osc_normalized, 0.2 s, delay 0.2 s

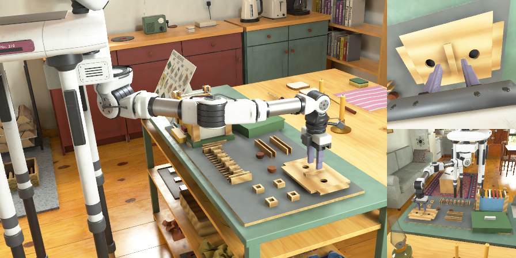R 877 -197 75, 0 0 -100, 14 -99 0, 40. Base. Camera 236 -1453 807, 16 91 -39, 98 -21 -7

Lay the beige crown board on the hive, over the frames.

[-0.002, 0.000, -0.056, 0.000, 0.000, 0.000, 0.27, 0.000, 0.000, 0.000]
